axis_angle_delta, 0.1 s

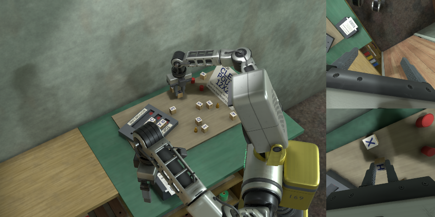R 451 -523 51, 0 0 -100, -81 -58 0, 25. L 372 233 448, 0 0 -100, 0 100 0, 110. Base. Camera 160 836 1453, 18 -65 -74, -97 -23 -4

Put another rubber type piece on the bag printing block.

right position: 0.6 1.4 2.9; rotation: 0.00 0.00 1.00 10.0; gripper: 0.0
left position: 0.0 0.0 0.0
base: 0.0 0.0 0.0
